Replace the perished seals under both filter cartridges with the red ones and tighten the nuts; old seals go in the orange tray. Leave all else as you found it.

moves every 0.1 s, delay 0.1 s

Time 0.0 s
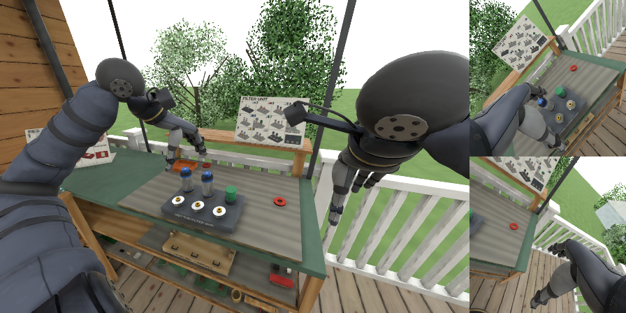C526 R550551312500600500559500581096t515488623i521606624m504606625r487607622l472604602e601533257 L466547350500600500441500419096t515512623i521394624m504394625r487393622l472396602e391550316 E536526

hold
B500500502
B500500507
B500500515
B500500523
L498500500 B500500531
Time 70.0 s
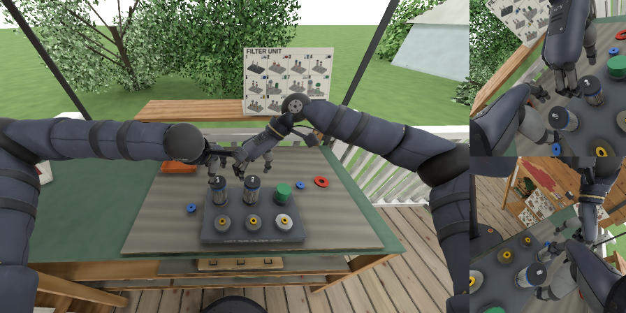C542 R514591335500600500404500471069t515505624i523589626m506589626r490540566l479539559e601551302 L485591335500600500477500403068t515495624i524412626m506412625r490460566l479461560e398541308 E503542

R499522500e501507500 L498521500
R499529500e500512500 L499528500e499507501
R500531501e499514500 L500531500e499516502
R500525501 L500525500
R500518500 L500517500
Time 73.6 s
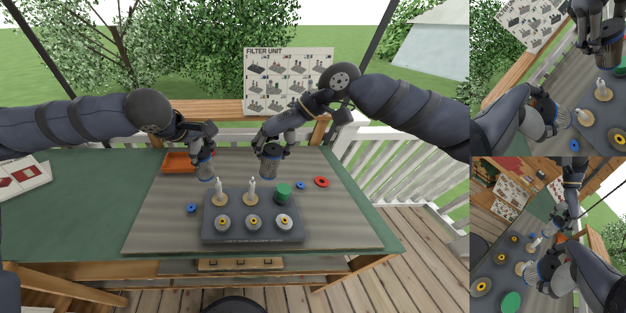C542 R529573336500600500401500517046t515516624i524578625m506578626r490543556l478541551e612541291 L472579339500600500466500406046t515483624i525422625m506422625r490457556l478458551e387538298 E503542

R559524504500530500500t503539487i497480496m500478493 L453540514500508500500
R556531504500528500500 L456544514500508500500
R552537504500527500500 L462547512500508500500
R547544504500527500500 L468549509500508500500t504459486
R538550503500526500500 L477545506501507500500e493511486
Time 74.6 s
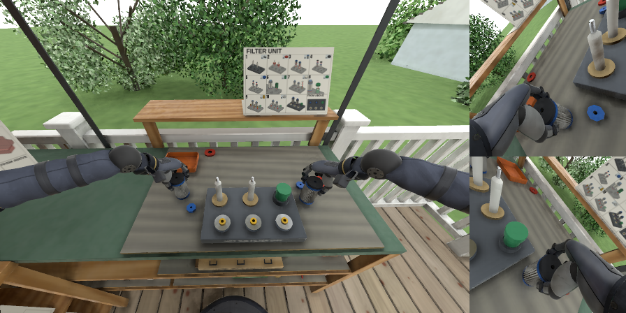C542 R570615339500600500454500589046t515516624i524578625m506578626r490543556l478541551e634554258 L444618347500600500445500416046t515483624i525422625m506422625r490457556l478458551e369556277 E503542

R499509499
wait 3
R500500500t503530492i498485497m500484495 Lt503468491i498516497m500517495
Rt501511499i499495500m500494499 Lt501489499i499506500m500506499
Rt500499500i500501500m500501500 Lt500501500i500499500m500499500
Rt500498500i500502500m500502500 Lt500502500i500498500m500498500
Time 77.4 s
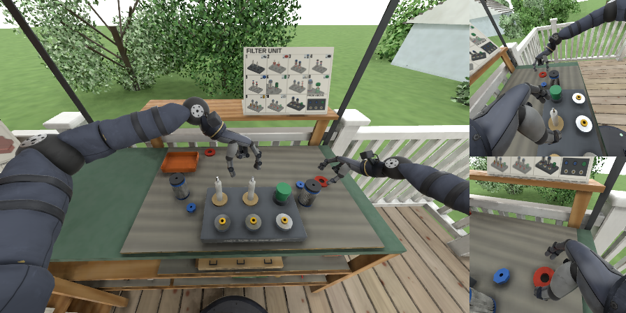C542 R596625364446584503505500600068t515505625i524588626m506588626r490540566l478539560e632562263 L509588336518588455407499462068t515495624i524411626m506412625r490460566l479461560e407554314 E503542

L505508499496505498500
hold
L499500500
R500500500
hold
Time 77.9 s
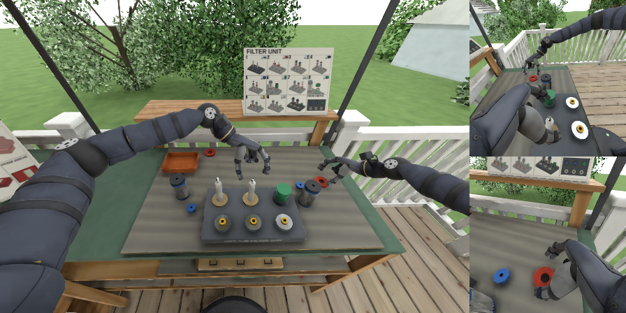C542 R596626364446584503505500600068t515505625i524588626m506588626r490540566l478539560e632562263 L514591335516584448404500471068t515495624i524411626m506412625r490460566l479461560e414559316 E503542

hold
hold
Lt500502500i499498500m500505499
Lt500507500i497492500m499522490
Lt500513500i494486499m499537472
Lt500515499i493486498m500537459
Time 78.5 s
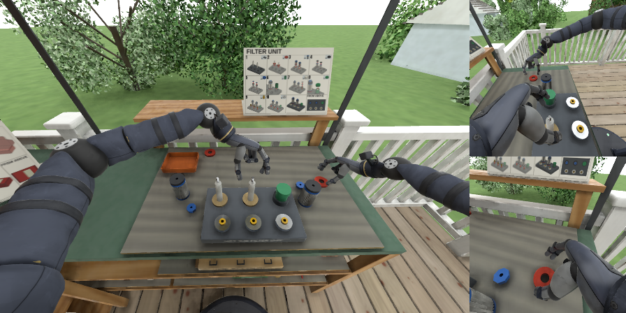C542 R596626364446584503505500600068t515505625i524588626m506588626r490540566l478539560e632562263 L513591336516584448404500470068t515499624i522406626m505426620r490460566l479461560e413559316 E503542

Lm501522461
hold
hold
Lm500501497
Lt500501500
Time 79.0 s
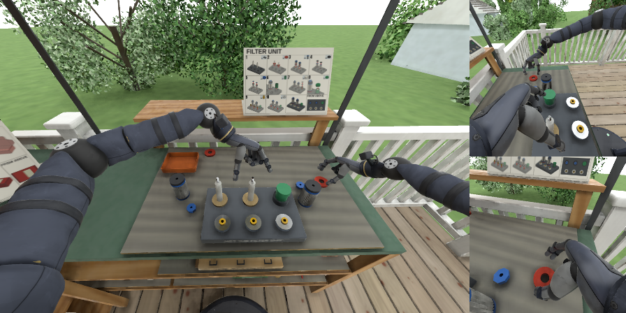C542 R596626364446584503505500600068t515505625i524588626m506588626r490540566l478539560e632562263 L513591336516584448404500470071t515512623i516395624m506457575r490460566l479461560e413559316 E503542

Lm500500499
Ri499501500m500499499
Rt500496500i498505500m499486495
Rt500490500i495512500m499465480
Rt500485499i493515499m499460462
Rt500487498i493511497m500471459
Ri496505498m500490472
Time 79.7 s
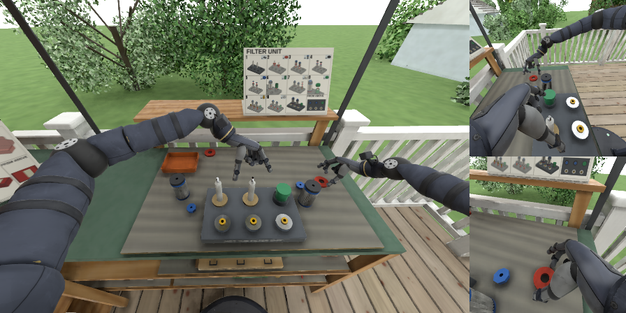C542 R596626364446584503505500600067t515496625i519601626m505555606r490540566l478539560e632562263 L513591336516584448404500470072t515513623i516395624m506456574r490460566l479461560e413559316 E503542

Rm501497489
Rm501499494
Rt500499500m501499496
Rt500511502i499495501 L500503500t500493502i499510502
Rt500516502i499488501 L500516500t500487502i499516502
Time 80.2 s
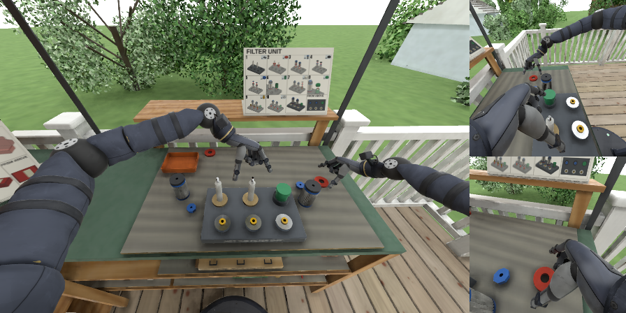C542 R596626364446584503505500600070t515488623i515603625m506543576r490540566l478539560e632562263 L513591336516584448404500470072t515513623i516395624m506456574r490460566l479461560e413559316 E503542

Ri500489500 L500530500t500487501
Rt500504500 L500539500t500490500i500504500
R500502500t500502499i500500499 L500543500i500502500e502520498
R499510498t500505500i500496500m500500499 L500546499e502520497
R499518497t501516500i501486501m500500497r500500498l501501498 L500544500t500505499i500501500
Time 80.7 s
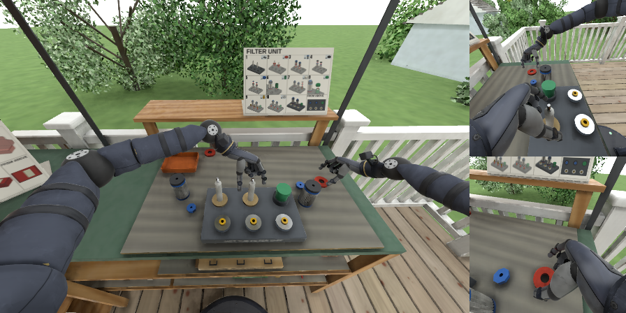C542 R596626364446584503505500600049t515503625i515590625m506543575r490540566l478539560e632563263 L514607335516584448404500471048t515496626i515409626m506456574r490460566l479461560e414567315 E503542

R499518498t500501500i500499500m500500499r500500501l501500500 L500537500t500492501i501515500m500500498r500500498l500499499
R500515500500501500500t500496500m500500501r500500501 L499529500t500498500i500500499m501500500r500500499l500499500
R500511500 L499519500t501483500i501514500m500500499r500500499l500500499
R500507500 L500511500t500503499i500492500m500500501r500500501l500500501
R500503500i500501500 Lt500504499i500494500
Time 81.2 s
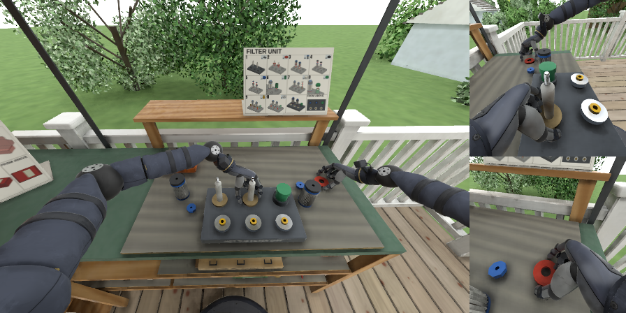C542 R596635363446584503506500600045t515506625i515588625m506543574r490540566l479539560e631566264 L513626335516584448404500471040t515492625i515417626m506456574r490460565l479461559e415577314 E503542

Lt498508499i499490499
Lt497506499i499493499
Rt498499499 Lt497505499i499495499
Rt498503500i500495500 Lt497496500i499503500
R499501500t499511500i500488500 L499501500t498488500i500512500
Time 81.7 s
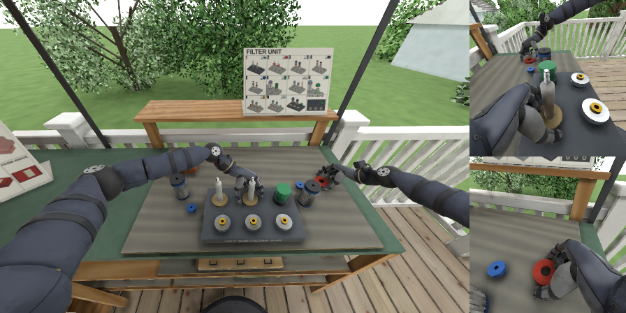C542 R596635363446584503506500600046t516505625i515589625m506543575r490540566l479539560e631566264 L514626336516584448404500470047t517495624i515410625m506456574r490460566l478461560e416577314 E503542

R499500500t499512500 L499500500t498487500
Rt499511500i500490500 Lt499488500i500512500
Rt499498500i500499500 Lt499499500i500501500
Rt499502500i500495500m500500499r500500499l500500499 Lt499496500i500505500m500500498r500500499l500500498
Rt500507499i501491499m500500497r500500497l500500498 Lt499492499i500510499m500500497r500500497l501500497
Rt500511499i501488498l501500497 Lt499490499m500500497
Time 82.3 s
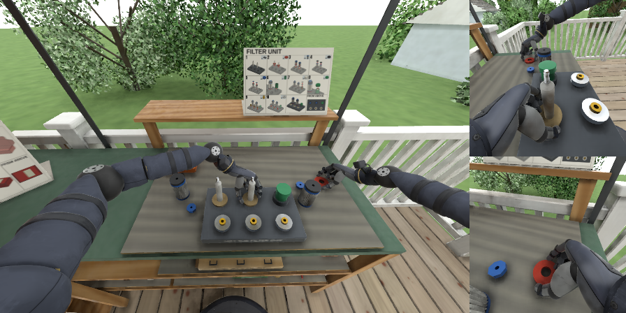C542 R596635363446584503506500600036t516511625i515579626m506543574r490540566l479539559e631566264 L513626336516584448404500470034t517487625i515419625m506456573r490460565l478461559e416577314 E503542

Rm500500497r500500497 Lt499488499i501513499m500500497r500500497l501499497
Rt500513499i501488499m500500497r500500497l501501497 Lm500500497r500500497
Ri501488499m500500497r500500497 Lm500500497l500500498
R500498500500499500500m500500497r500500497l500500498 L500499500m500500497r500500497l500500498
R500492500m500500497r500500497l500500498 L500494500
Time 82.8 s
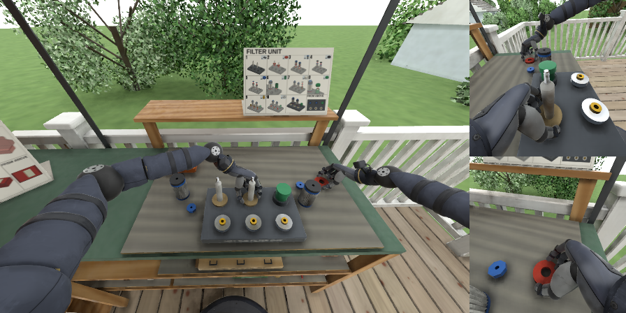C542 R596635363446584503506500600034t516511624i515578626m506543569r490540561l479540555e631566264 L513626336516584448405500470033t516486625i515420626m506456569r490460561l479460555e416577314 E503542

R499482500500497500500 L500486500t500488498m500500497r500499497l500499498
R495471499500492500500m500500497r500501497l500501498 L500476500e496484503
R489463497500488500500 L499468499m500500497r500499498l500499498
R477457494500484500500m500500497l500501498 L499460500
R466455490500481500500 L500454500t501488499m500499498r500499498l500499498
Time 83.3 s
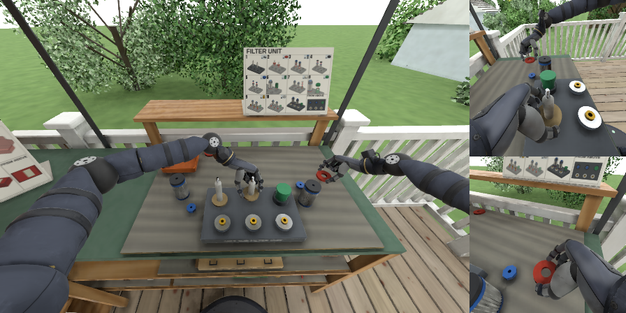C542 R592621362446584496492500600034t516511625i515578626m506544565r490541557l479540552e631563263 L513614335516584448405500470033t515486624i515420626m506456564r490459558l478459552e414571315 E503542

R457458487500481500500t501513499m500501498r500501499l500501499 L500452500
R451463485500482500500e496488511 L499456500e499476503
R448467484499482500500e495488513 L496465503501497501500r499498499
R446472483499483500500m500501500r499502499e493491516 L489477508502492501500
R444476483500484501500e491493519 L476491518502489501500
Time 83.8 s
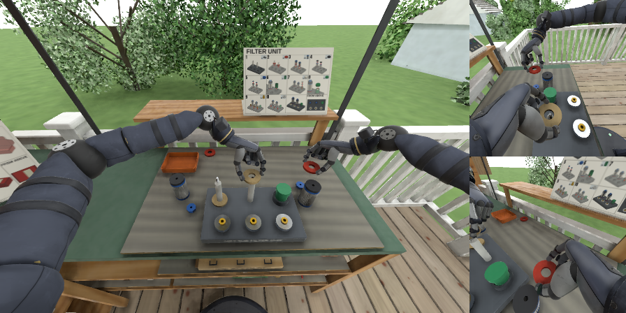C542 R567600353451584477459500591035t516512625i515578626m506545563r490542556l478541551e630557268 L512592336517585450406500467033t515486624i515420626m506455563r490457556l478458551e412559316 E503542

R442478483500484501500 L464501527502488501500
R442482482500483500500 L455509534503488501500
R441484482500482500500 L452513538503489501500
R441487481499481500500e478495532 L451516538502490501500e481504488
R442490481499480500500e474495535 L452518538502491501500e486503491
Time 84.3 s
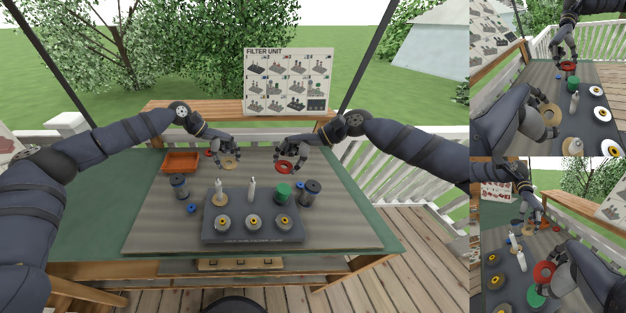C542 R537590343461584463432500573035t516512625i515578626m506545563r490543556l478541551e623554280 L491595353526587458415500447033t515486624i515420626m506455563r490457555l478458551e400559310 E503542

R446495483500478500500e469499535 L452519537502491502500
R454501486500478501500e467505532 L452519537502491502500
R471507492500481501500e472507525 L453520537502491502500
R487509496500486501500 L454522537502491502500
R496506499500493501500 L455523536502490502500t502488499i500512498
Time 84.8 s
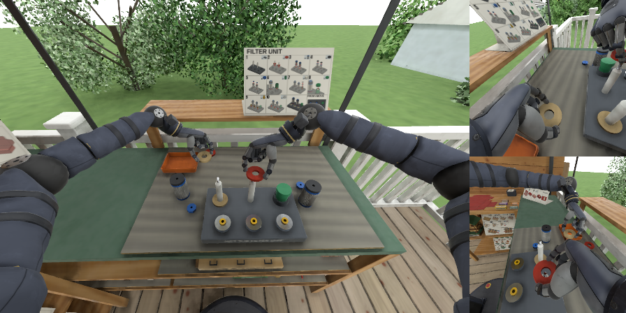C542 R514590336477584451410500543035t516512625i515578626m506545563r490543556l478541551e608555297 L465606374530589466425500434033t515486624i515420626m506455563r490457555l478458551e395562306 E503542

L457524535502490502500
L459524533502489502500
L464525528502488503500
L476523519503489503500
L488518510502491503500
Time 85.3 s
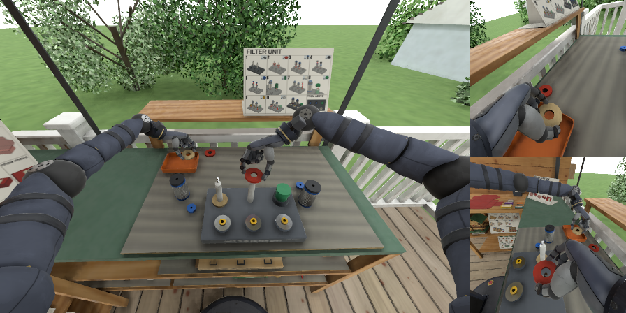C542 R514592335478584450408500539035t516512625i515578626m506545563r490543556l478541551e605556298 L443619392533591475440500420034t517487625i514421625m506455563r490457555l478458551e400567308 E503542

L495510503501495502500
hold
L501500500501499500500
hold
hold
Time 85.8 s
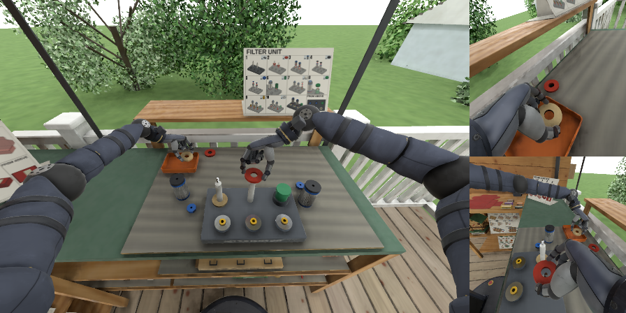C542 R514591335478584450408500539035t516512625i515578626m506545563r490543556l478541551e605556299 L441623393533592479446500416034t517487625i514421625m506455563r490457555l478458551e399569307 E503542

R500501500 L500500500t500487499i502511499
R499507500 L499506499
R498514500 L499513497
R498519500 L499517498
R499520500 L499518499
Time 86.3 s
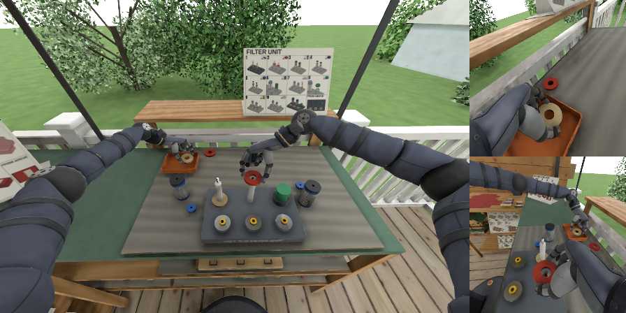C542 R513596335478584450408500539035t516512625i515578626m506545563r490543556l478541551e605558299 L441627393533592479446500416033t516486625i515421625m506455563r490457555l478458551e399571307 E503542

R500521500 L501515500
R501522500 L501510500
R501527500e499509500
R500532500 Le499497501
R499535500
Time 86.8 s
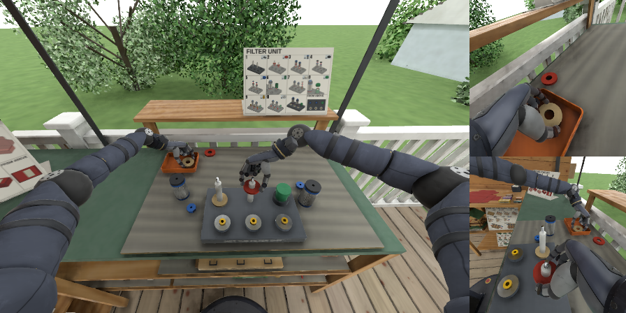C542 R513608336478584450408500539035t516512625i515578626m506545563r490543556l478541551e605563299 L441632393533592479446500416033t516486625i515421625m506455563r490457555l478458551e400574307 E503542

R500535500
R501530500t502513499
R501523500
R500515500
R499509500
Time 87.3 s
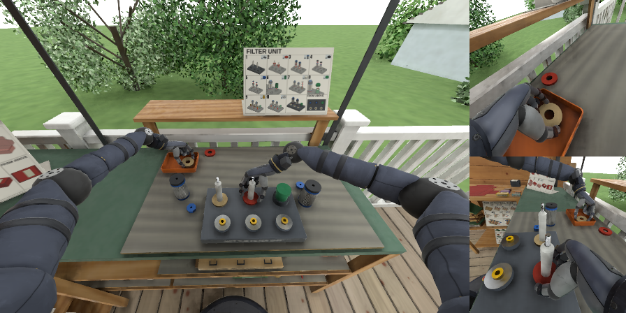C542 R513624335478584450408500539035t517512625i515578626m506545563r490543556l478541551e603572298 L441632393533592479446500416033t516486625i515421625m506455563r490457555l478458551e400573307 E503542

R500504500
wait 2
R500500500
Rt500510499i500491499 Lt500491499i501509499
Rt500503500i500497500 Lt500497500i500503500
Rt500499500i500501500 Lt500501500i500499500
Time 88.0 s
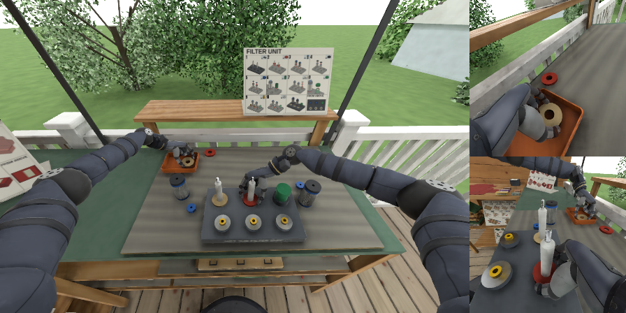C542 R513626336478584450408500539035t517511625i515578626m506545563r490543556l478541551e602573298 L441632393533592479446500416034t516487625i515421625m506455563r490457555l478458551e400573307 E503542

Rt500498500i500502500 Lt500502500i500498500
R500499500t500497500i500503500 L500499500t500503500i500497500
R500491500t500496500i500504500 L500492500t500504500i500496500
R500482500t499494500i500509500m500499505r500498504l500500503 L500483499t500506500i500493500m500501505r500502504l500502504
R500472499t499497500m500499506r500499503l500499503 L503475496499498499500t499505500m500502507l500501503
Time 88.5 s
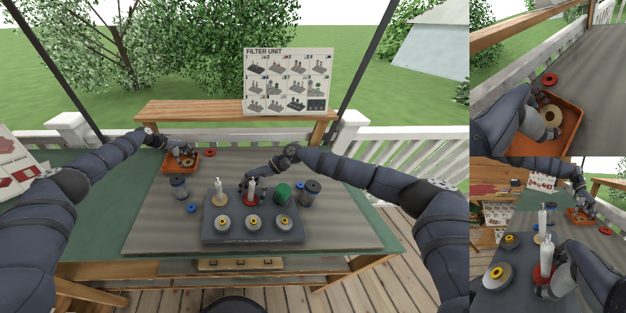C542 R513623336478584450408500539041t517507625i515582626m506545563r490543556l478541551e603572298 L441630393533592479446500416040t516491625i515416625m506455563r490457556l478458551e400573307 E503542

R500464499m500500506r500498507l501498506e504480502 L506471491499496498500i500497500m500502508r500502507l501502506
R500458500i500501500m500500506r500500504e504476502 L513469481499495498500m500500506l500500503
R500456500m500499505r500500504l500500503 L522468470498494497500m500499504r500500502l500500503
R500456499t499500500m500499504r500500502l500500502 L528468462498494497500r500500502l500500502e470477476
R500458499r500500502 L531469458498494497500r500500502
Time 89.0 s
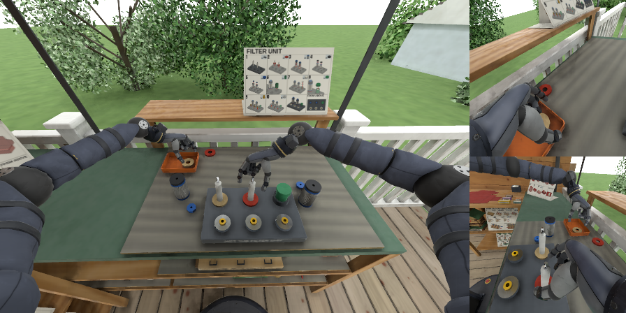C542 R513603336478584450408500539046t516505625i515588626m506544573r490541563l478540557e605562298 L449614383538590480453500412046t515495625i515412625m506457573r490459563l478460557e388565300 E503542

R500466499 L533470456498495497500m500500501
R500476500r500500501l501500501 L534472456498495497500r500500502l501500501
R500487501r500499501 L534473456499495497500
L534474456499495497500
R500500500r500499501 L534477454498495497500l500501501
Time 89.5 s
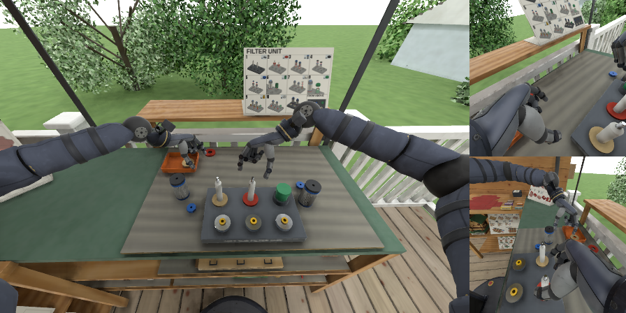C542 R513589336478584450408500539046t515505625i515588626m506543574r490541565l479539559e605556299 L466598359544588483463501407046t515495625i515412625m506456574r490459565l479460559e378554290 E503542

L534479455498494497500
L532483458498494496500e499490499
L528489463498494496500
L519499474498494497500
L510506485499495497500
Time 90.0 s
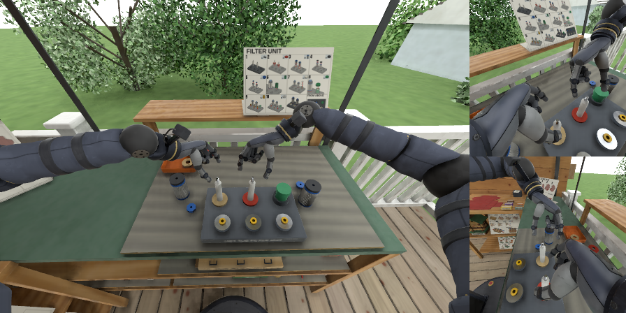C542 R513589336478584450408500539046t515505625i515588626m506543574r490540566l479539559e605556299 L483589337551585487474501404046t515495625i515412625m506456574r490459566l478461560e377549289 E503542

L504506494499497498500
hold
hold
hold
L500515499
L500530499
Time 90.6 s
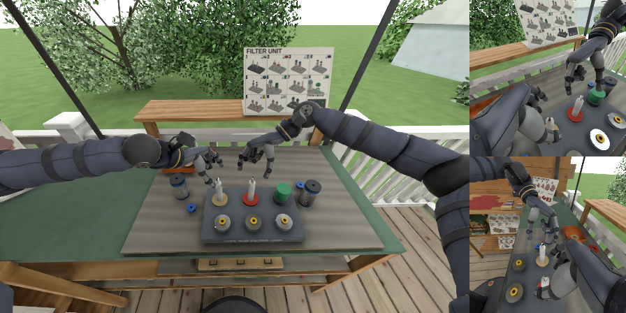C542 R513589336478584450408500539046t515505625i515588626m506543574r490540566l479539559e605556299 L485591335553584488477500403046t515495625i515412625m506456574r490459566l478461560e377550289 E503542

L500540499
L500543500e503519502
L500546500e504521502
L500545500e503522501
L500538499e504519501
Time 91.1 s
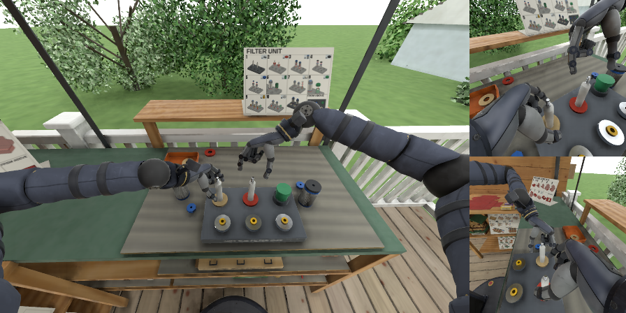C542 R513589336478584450408500539046t515505625i515588626m506543574r490540566l479539559e605556299 L485612335553584488477500403046t515495625i515412625m506456574r490459566l478461560e378560290 E503542

L500529500
L500520500
L500512500
L500505500
hold
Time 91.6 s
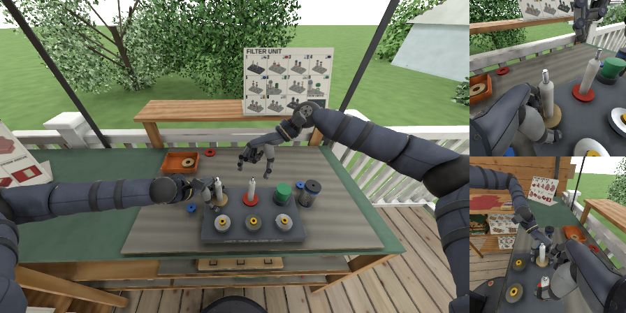C542 R513589336478584450408500539046t515505625i515588626m506543574r490540566l479539559e605556299 L485626335553584488477500403046t516496625i515412625m506456574r490459566l478461560e379568290 E503542

Lt499500500i500501500
Lt499496500i500506500m500500499l501500499
Lt499491500i500511500m500500497r500500497l501500497
L500502499t499488500i500513500
L500501500t499488499i500512499m500500497r500500497
Lt498489499i500512499m500500497r500500497l501499497
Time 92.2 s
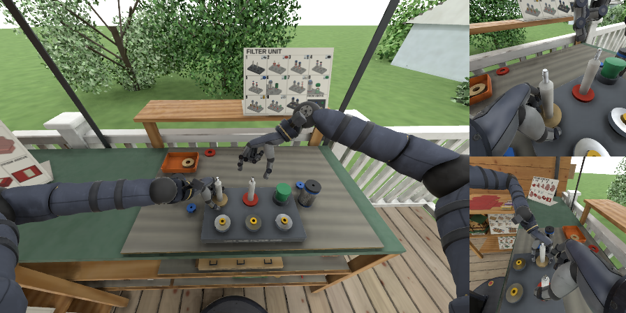C542 R513589336478584450408500539046t515505625i515588626m506543574r490540566l479539559e605556299 L485626335553584488477500403036t517488625i516418626m506456572r490459563l479461557e379568290 E503542

L499501499t499490499i501513499m500500497
Lm500500497r500500497
Lt499490499i501513499m500500497r500499497l500500498
Lm500500497l500500498
hold
Lm500500497r500499498l500499498
hold
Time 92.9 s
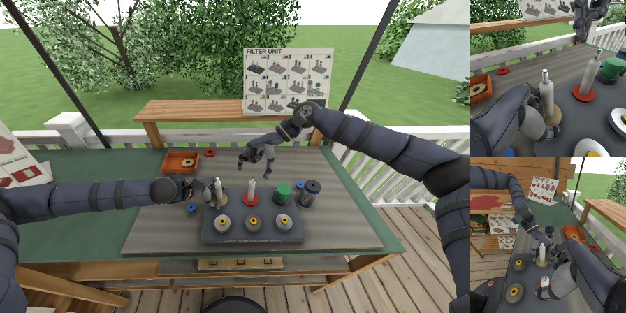C542 R513589336478584450408500539046t515505625i515588626m506543574r490540566l479539559e605556299 L485626335553584488477500403033t517486624i516419626m506456566r490459558l479460553e379568290 E503542

L499500499
L499494499m500499499r500499499l500499499
L499486499
L499475499
L499466499
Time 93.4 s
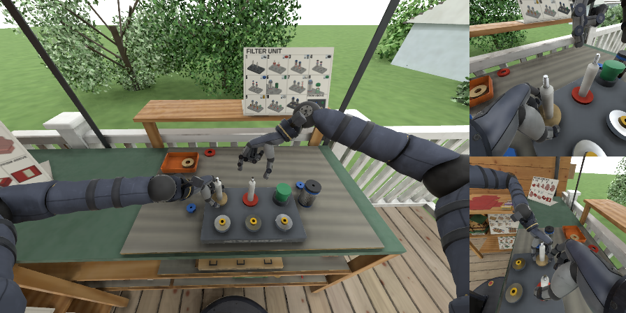C542 R513589336478584450408500539046t515505625i515588626m506543574r490540566l479539559e605556299 L485622334553584488477500403033t516485624i516419626m506455563r490457556l478458551e379567290 E503542

L500457499t500492499i500514498
L500459500t499503501i499495501m500501508r500502507l501502506e498478500
L500478500e499486500
L501495500i499493501e501496501
Lm500500505e501500501
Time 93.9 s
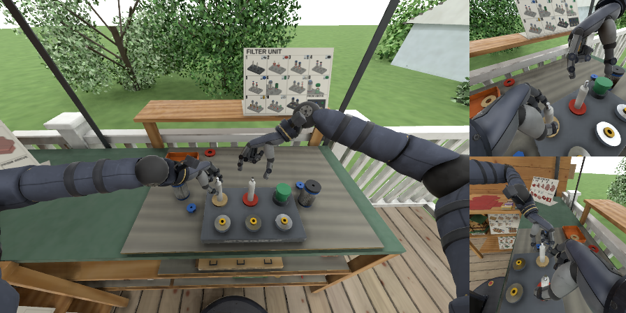C542 R513589336478584450408500539046t515505625i515588626m506543574r490540566l479539559e605556299 L485606334553584488477500403023t515480624i515427626m506456570r490459562l479460556e377558290 E503542

Lm500500504r500500502l500500502
Lm500500502
L500502500t500508500i500492500m500500501r500500502
L500505500t500514500i500486500l500500501
L500509500r500501501
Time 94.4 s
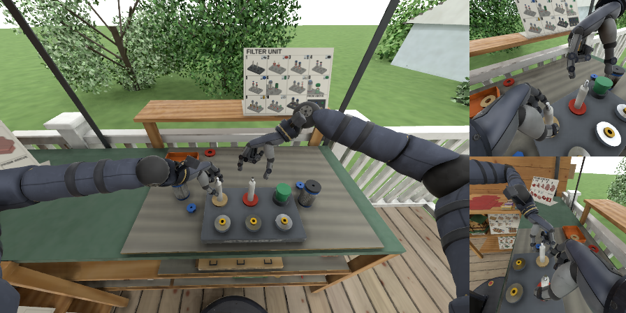C542 R513589336478584450408500539046t515505625i515588626m506543574r490540566l479539559e605556299 L485607335553584488477500403030t515484625i515422626m506457574r490459565l479460558e378558290 E503542

L500512500l500501501
L500514500
L500516500
L500516501
L500516501
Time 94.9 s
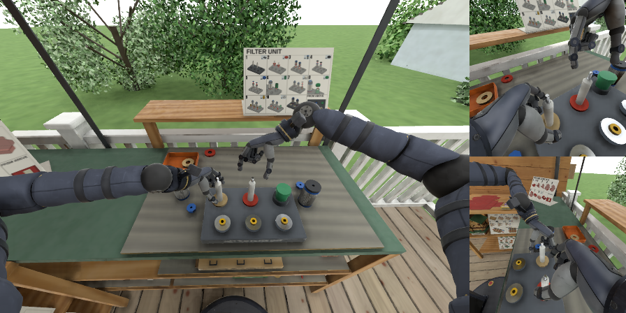C542 R513589336478584450408500539046t515505625i515588626m506543574r490540566l479539559e605556299 L485614335553584488477500403045t515495625i515412625m506457574r490460566l479461559e378561290 E503542

L500516500
L500516499
L500514500
L500512500
L500510500
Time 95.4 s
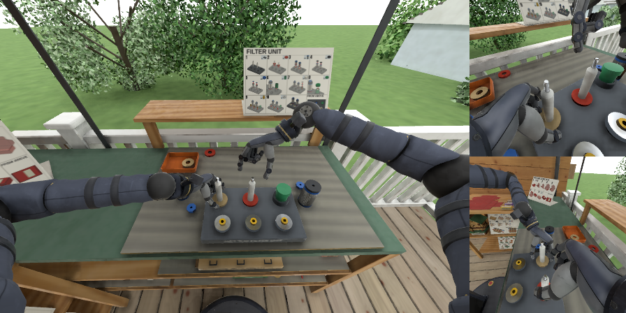C542 R513589336478584450408500539046t515505625i515588626m506543574r490540566l479539559e605556299 L485622335553584488477500403045t515495625i515412625m506457574r490460566l479461559e379566290 E503542

L500508500
L500507500
L500507500
L499505500
hold
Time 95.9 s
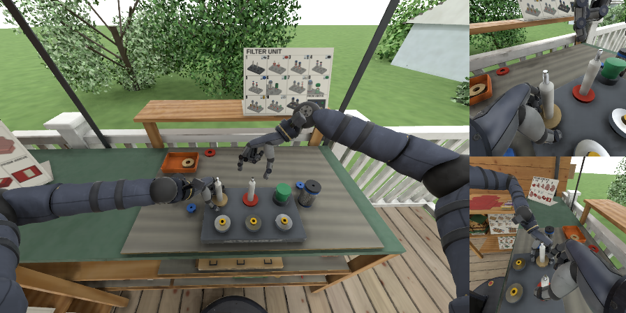C542 R513589336478584450408500539046t515505625i515588626m506543574r490540566l479539559e605556299 L485626335553584488477500403046t516495625i515412625m506457574r490460566l479461559e379569290 E503542

hold
Li500501500
L500501500t499492500i500509500
L500500500t499489500i500512500e501496502
Li500512500e501496502
Lt499491500i500505500
Lt499499500
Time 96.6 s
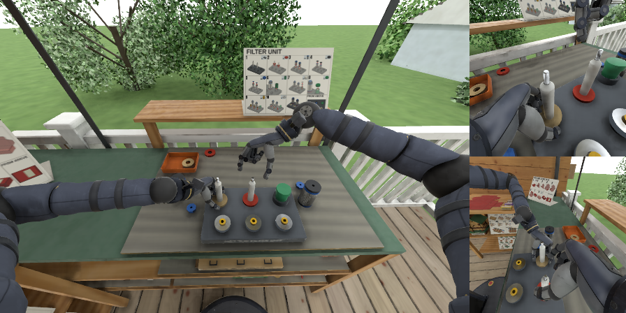C542 R513589336478584450408500539046t515505625i515588626m506543574r490540566l479539559e605556299 L485626335553584488477500403035t516488625i515420626m506457574r490460566l479461559e379568290 E503542

Lt499494499i500507499m500500498r500499498l500499498
Lt500491499i501512499m500500497r500500497l501500497
Lm500500497l501499497
L500500499t500488499i501513499m500500497r500500497l501499497
L500494499m500500497r500500497
L500486500i501513498m500500497l500500498
L500475500i501514498m500500497r500500497l500500498
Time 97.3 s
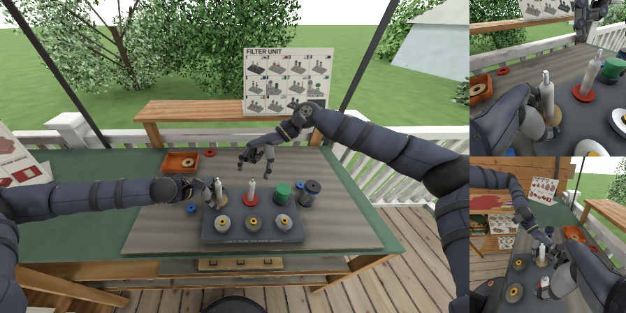C542 R513589336478584450408500539046t515505625i515588626m506543574r490540566l479539559e605556299 L485625335553584488477500403033t516487625i515420626m506457570r491460562l479460555e379567290 E503542

L500467500
L500458500i501513498m500500497r500499497l500499498
L499452500
L500452500m500500497l500499498e497475499
Re501500500 L499455500m500499498r499499499e498475499
